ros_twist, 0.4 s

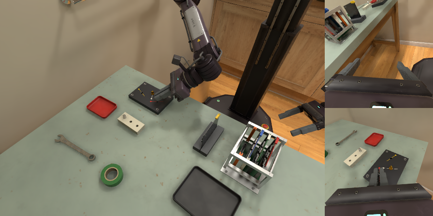R 601 -163 865, 53 -59 -61, -74 -67 0, 5. L 332 247 783, 62 -59 -52, -79 -48 -39, 110. Camera 949 190 1381, -47 -45 -76, -67 74 -2

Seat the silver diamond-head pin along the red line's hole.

right_twist: {linear: {x: -0.001, y: 0.001, z: -0.022}, angular: {x: 0.00, y: 0.00, z: 0.00}}
right_gripper: {position: 0.000}
left_twist: {linear: {x: 0.000, y: 0.000, z: 0.000}, angular: {x: 0.00, y: 0.00, z: 0.00}}
left_gripper: {position: 0.110}
